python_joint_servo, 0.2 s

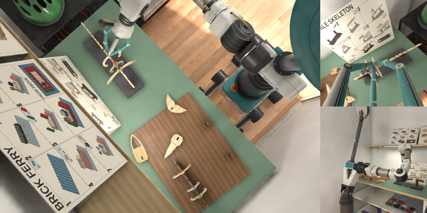R joints 139 96 -79 106 -90 98 -16, 530 -507 228, 54 -4 -84, -76 -45 -47, 3, tips 0 -5 199, 10 6 200, -6 3 199. Torso joints 129. Base. Camera 624 -103 1468, -8 -9 -99, -73 68 0
arm.servo_j([2.418, 1.667, -1.384, 1.851, -1.574, 1.704, -0.286])
arm.gripper.move(0.003)
arm.move_thumb(0.000, -0.005, 0.199)
arm.move_index(0.010, 0.006, 0.200)
arm.move_middle(-0.006, 0.003, 0.199)
torso.move(0.129)
base.move(0.000, 0.000, 0.000)

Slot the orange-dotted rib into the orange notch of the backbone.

arm.servo_j([2.374, 1.719, -1.415, 1.901, -1.583, 1.629, -0.285])
arm.gripper.move(0.000)
arm.move_thumb(0.000, 0.000, 0.197)
arm.move_index(0.001, 0.000, 0.196)
arm.move_middle(-0.001, 0.000, 0.197)
